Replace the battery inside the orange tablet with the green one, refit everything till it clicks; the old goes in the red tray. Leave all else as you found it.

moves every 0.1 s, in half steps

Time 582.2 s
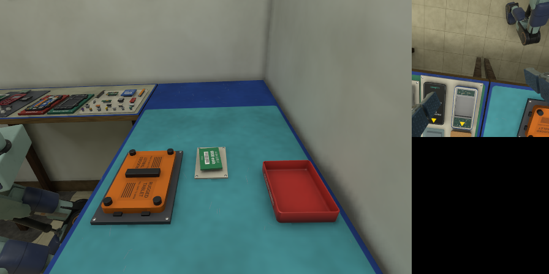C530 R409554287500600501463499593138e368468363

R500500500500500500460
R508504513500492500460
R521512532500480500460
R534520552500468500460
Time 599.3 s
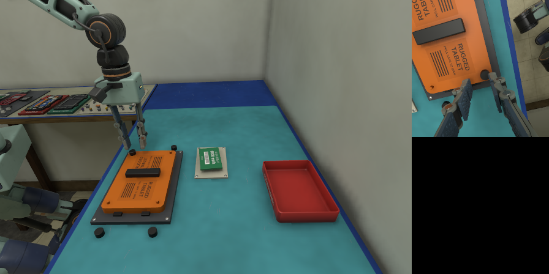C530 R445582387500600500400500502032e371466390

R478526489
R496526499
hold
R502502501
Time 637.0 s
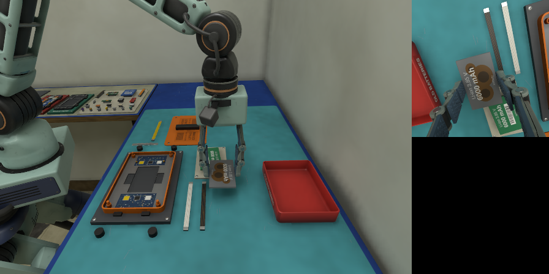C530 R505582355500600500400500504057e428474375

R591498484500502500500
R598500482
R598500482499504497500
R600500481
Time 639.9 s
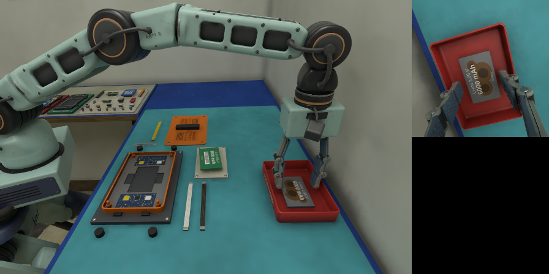C530 R547587349500600500400500504066e461513367

R485464550500494500500
R477488581500492500500
R473496594500492500500
R473500592500492500500
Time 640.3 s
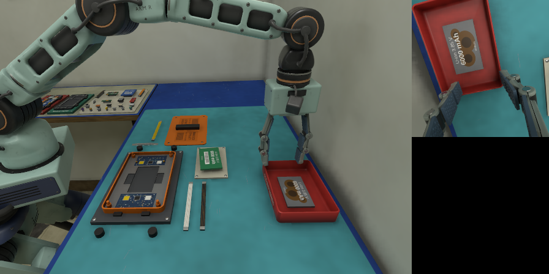C530 R541583367500600500400500498070e455501375

R479500575500492500500
R484500552
R493500521502498501500
R499500504
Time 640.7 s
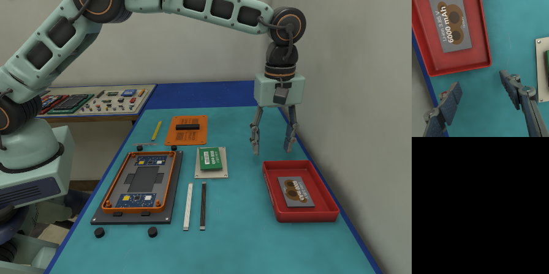C530 R539583376501600500400501494070e452496381

hold
hold
B496502500
B487508500
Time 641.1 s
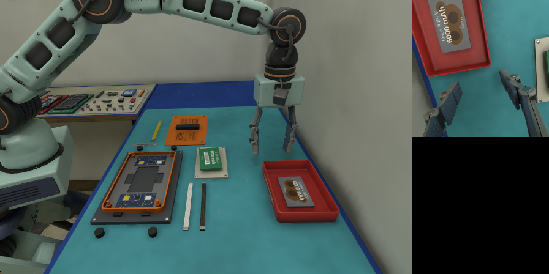C530 R538583376500600501400500494070e452496381

B474515500
B462521500
B454526500
B451528500
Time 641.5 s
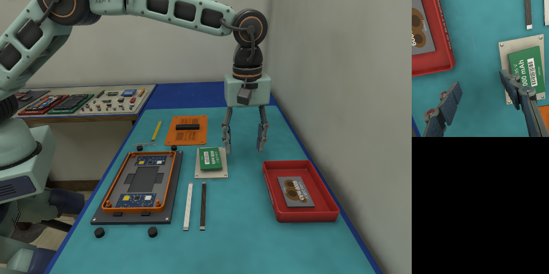C530 R518583379500600501400500494070e435496383

B452527501
B458524501
B467519500
B479512500
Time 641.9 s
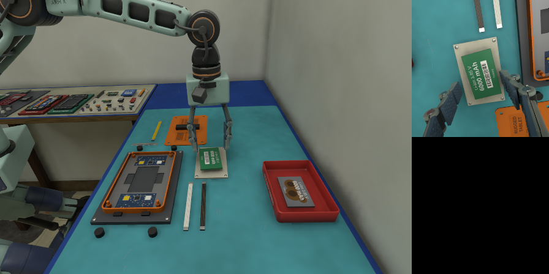C530 R498582382501600501400501494070e413496386

hold
R503504499499500502500
hold
hold
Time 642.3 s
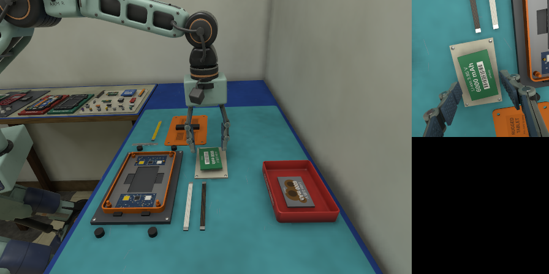C530 R498583382500600500400500494070e411497386

hold
hold
R503518499
R505532497500498500500
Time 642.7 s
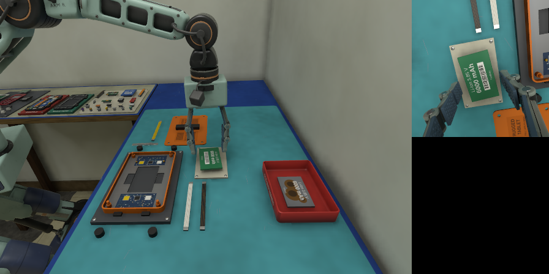C530 R498585382500600500400500494070e412497386

R504534499
R502524501
R500514500
hold
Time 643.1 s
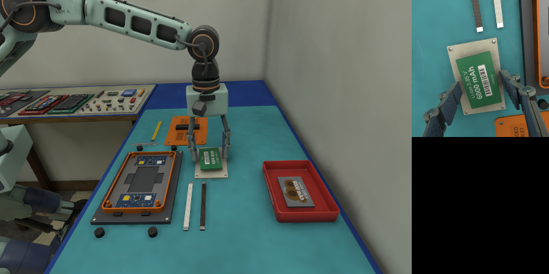C530 R498590382500600500400500493070e413499386

R500502500
R500500500500500500483
hold
hold
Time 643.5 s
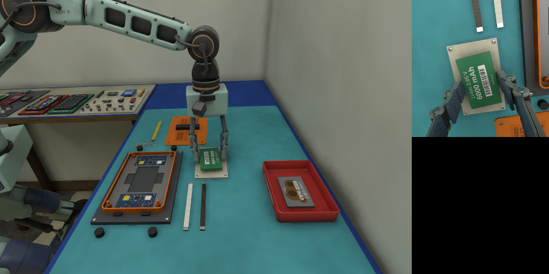C530 R498590382500600500400500493057e413499386

hold
R500498500
R500486500
R497470497500500500495
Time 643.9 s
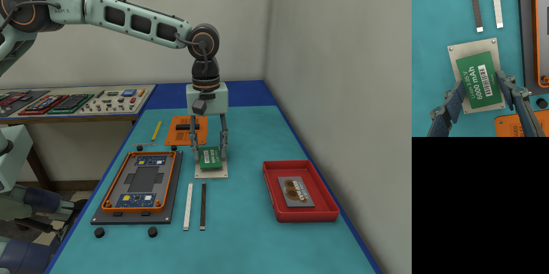C530 R498588382500600500400500493057e413499386

R476464488500502500500
R452468479500504500500
R427478467500504500500
R411492457500504500500
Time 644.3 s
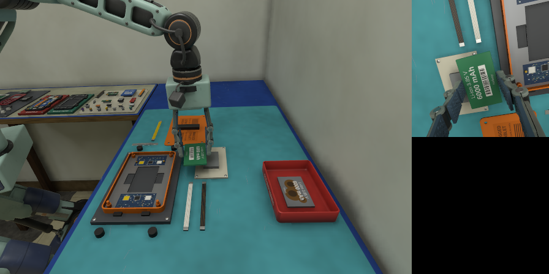C530 R486582376501600500400501496057e404488385

R403498455499506502500
R400500456499506502500
R400502456499506502500
R408506459501506503500
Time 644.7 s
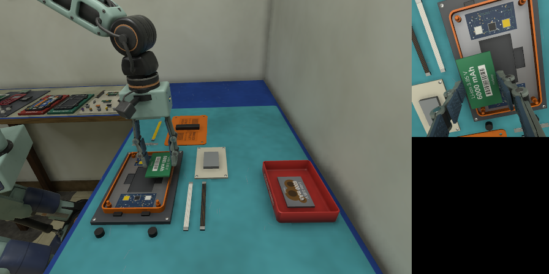C530 R465583366501600500400501500057e388474382

R432520470
R459530483499502502500
R482524492
R495506496499502502500
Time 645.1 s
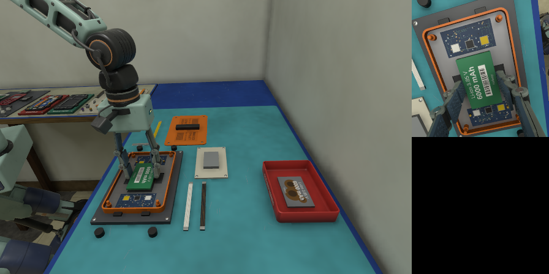C530 R456587363500600500400500502057e383471380

hold
hold
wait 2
R502500501
hold
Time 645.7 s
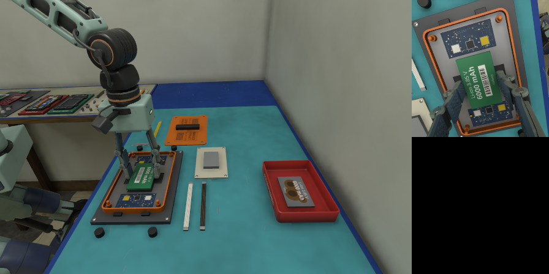C530 R457587363500600500400500503057e384472380

hold
hold
R499508502
R499516502
R501516503
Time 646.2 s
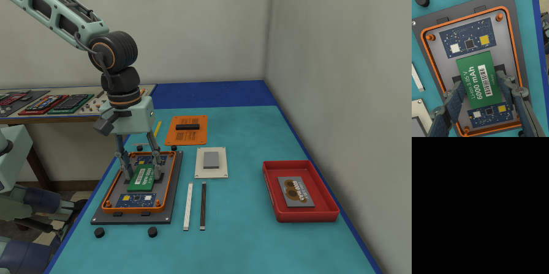C530 R457589363500600500400500503057e384472380

R502514501
R500512500
R500514500500500500500
R500510500
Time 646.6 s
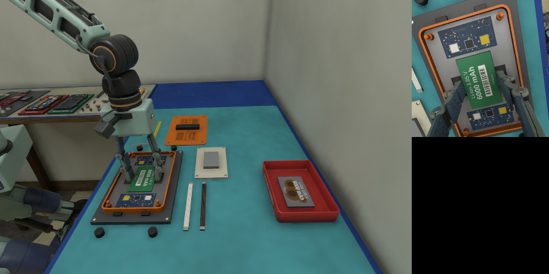C530 R457590363500600500400500502057e385472380

R500504500
hold
hold
R500504500500500500510
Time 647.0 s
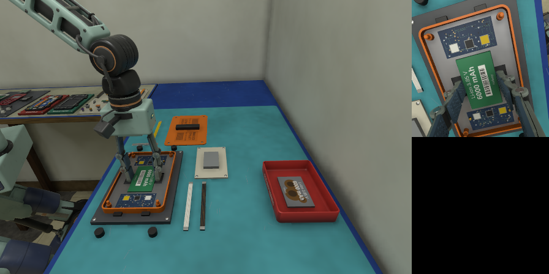C530 R457590363500600500400500502057e385472380

R500504500500500500507
hold
hold
R500492500
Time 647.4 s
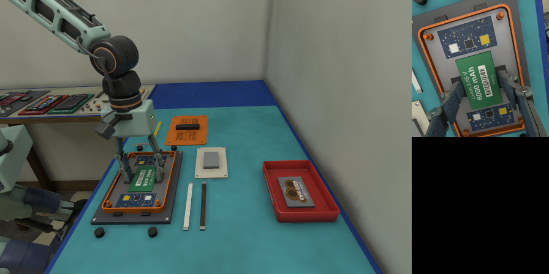C530 R457590363500600500400500502064e385472380

R500478500
R513466492500500500460
R534464477500500500460
R558474462500500500460
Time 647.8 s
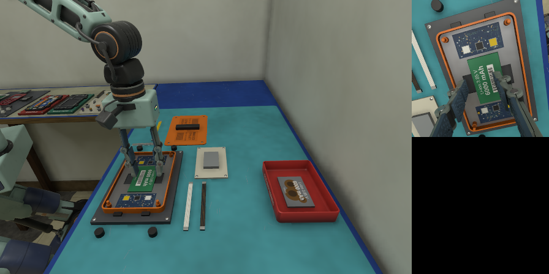C530 R462583360500600500400500502040e385472380

R579488447500500500471
R590500440
R592506439
R576518450e563566478
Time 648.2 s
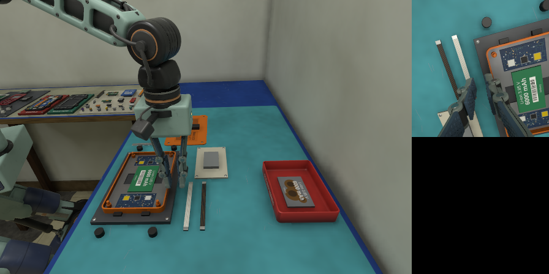C530 R481583347499600501400499502018e400485373

R548538467
R523536486
R508518494
hold
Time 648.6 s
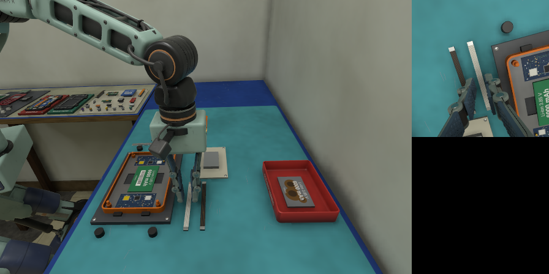C530 R486589344500600500400500502018e407493371

hold
hold
R500508500
R500518500
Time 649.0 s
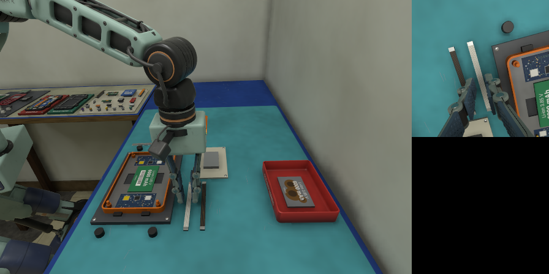C530 R486590344500600500400500502018e406493371

R500522500
R500518500
R500512500
R498506499
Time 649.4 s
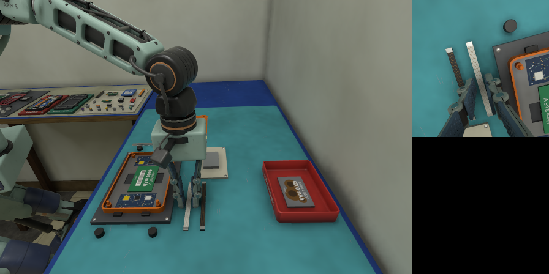C530 R486594344500600500400500502018e407494370

R498504499500500500482
hold
R500504500
hold
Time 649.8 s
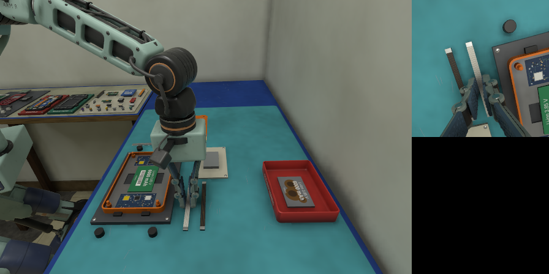C530 R485594344500600500400500502009e407494370

hold
hold
R500500500
R500488500
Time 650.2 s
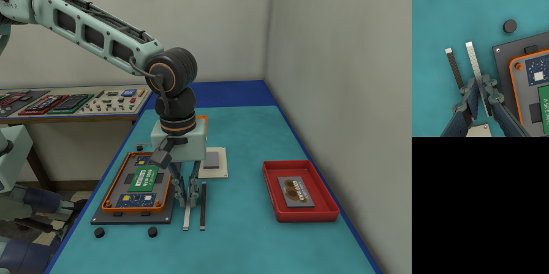C530 R485594344500600500400500502009e407494370

R499470502
R491452508
R478450518
R457466537
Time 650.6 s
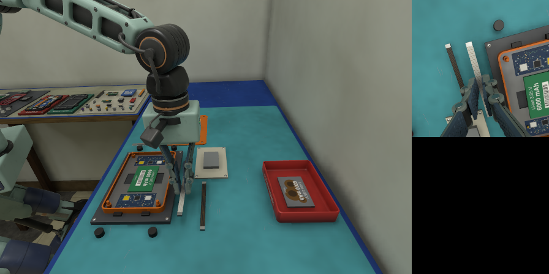C530 R482584347501600500400501502009e403489372

R440484552
R429494560
R427500561
R440514551
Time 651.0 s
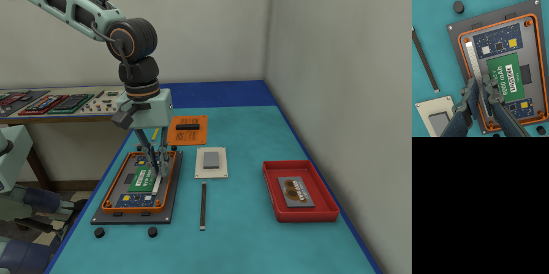C530 R467584360501600500400501502009e391476379

R460526536
R480528517
R494522505
R500516500
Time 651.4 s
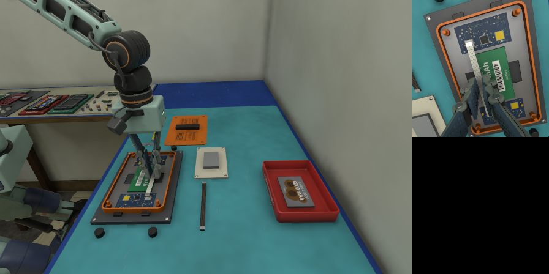C530 R463589363500600500400500502009e388475380

R503510499
hold
hold
R500502500500500500510
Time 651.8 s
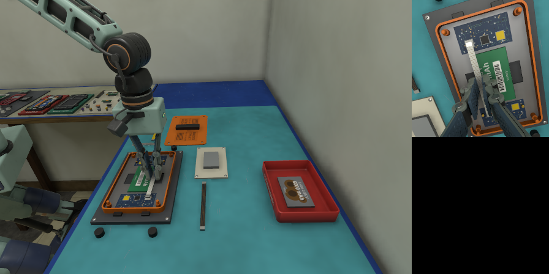C530 R463589363500600500400500502009e389475380

R500502500500500500505
hold
hold
R500498500
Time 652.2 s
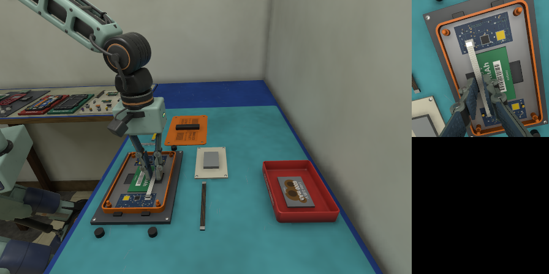C530 R463589363500600500400500502014e389475380

R500490500
R501488498
hold
hold
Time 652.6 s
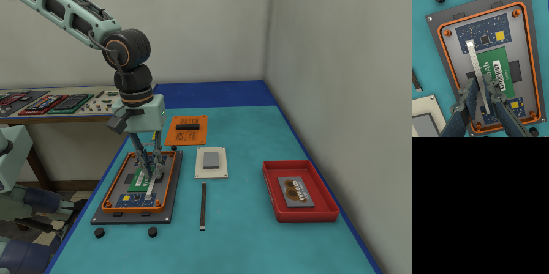C530 R463588363500600500400500502014e388475380

R500500500500500500486
hold
hold
hold
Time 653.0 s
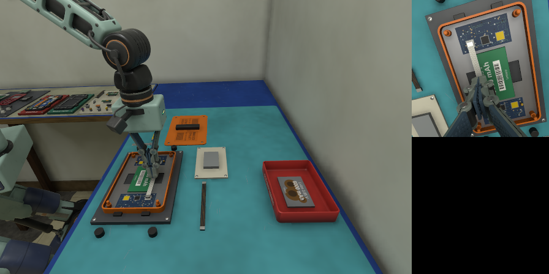C530 R463588363500600500400500502000e388475380

hold
R500508500
R500518500
R500522500
